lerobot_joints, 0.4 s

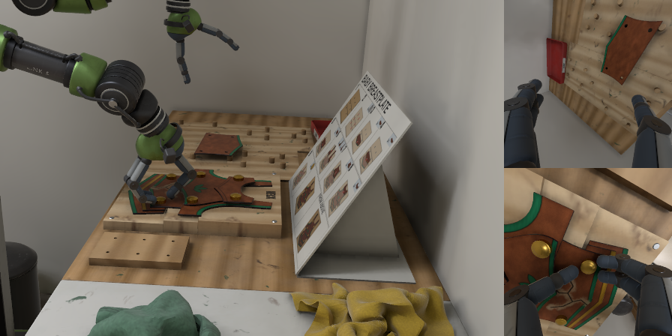R joints 1 -22 95 26 -39 140, 360 -195 5, 0 0 -100, -91 -41 0, 24, tips 0 -21 130, 12 20 131, -12 20 131. L joints 7 -13 121 0 -111 0, 442 269 196, 58 8 -81, -80 -11 -59, 126, tips 0 75 145, 12 -74 147, -12 -74 147. Torso joints 832. Base. Camera 465 -1261 453, 6 94 -33, 100 -5 4
{"right_j1.pos": 1.0, "right_j2.pos": -21.5, "right_j3.pos": 94.7, "right_j4.pos": 25.9, "right_j5.pos": -38.6, "right_j6.pos": 139.7, "right_grip.pos": 19, "right_thumb_x.pos": 0.0, "right_thumb_y.pos": -21.0, "right_thumb_z.pos": 129.6, "right_index_x.pos": 11.5, "right_index_y.pos": 19.8, "right_index_z.pos": 130.9, "right_middle_x.pos": -11.5, "right_middle_y.pos": 19.8, "right_middle_z.pos": 130.9, "left_j1.pos": 7.4, "left_j2.pos": -13.1, "left_j3.pos": 120.6, "left_j4.pos": -0.2, "left_j5.pos": -111.3, "left_j6.pos": 0.4, "left_grip.pos": 100, "left_thumb_x.pos": 0.0, "left_thumb_y.pos": 75.2, "left_thumb_z.pos": 145.4, "left_index_x.pos": 11.5, "left_index_y.pos": -74.1, "left_index_z.pos": 146.5, "left_middle_x.pos": -11.5, "left_middle_y.pos": -74.1, "left_middle_z.pos": 146.5, "t1.pos": 831.9, "forward.pos": 0.0, "left.pos": 0.0, "turn_left.pos": 0.0}

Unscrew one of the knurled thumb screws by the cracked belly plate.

{"right_j1.pos": 0.9, "right_j2.pos": -21.4, "right_j3.pos": 94.0, "right_j4.pos": 26.1, "right_j5.pos": -38.1, "right_j6.pos": 139.4, "right_grip.pos": 19, "right_thumb_x.pos": 0.0, "right_thumb_y.pos": -21.2, "right_thumb_z.pos": 129.7, "right_index_x.pos": 11.5, "right_index_y.pos": 19.7, "right_index_z.pos": 131.0, "right_middle_x.pos": -11.5, "right_middle_y.pos": 19.7, "right_middle_z.pos": 131.0, "left_j1.pos": 7.3, "left_j2.pos": -13.2, "left_j3.pos": 120.6, "left_j4.pos": -0.2, "left_j5.pos": -111.3, "left_j6.pos": 0.4, "left_grip.pos": 100, "left_thumb_x.pos": 0.0, "left_thumb_y.pos": 75.2, "left_thumb_z.pos": 145.4, "left_index_x.pos": 11.5, "left_index_y.pos": -74.1, "left_index_z.pos": 146.5, "left_middle_x.pos": -11.5, "left_middle_y.pos": -74.1, "left_middle_z.pos": 146.5, "t1.pos": 831.9, "forward.pos": 0.0, "left.pos": 0.0, "turn_left.pos": 0.0}
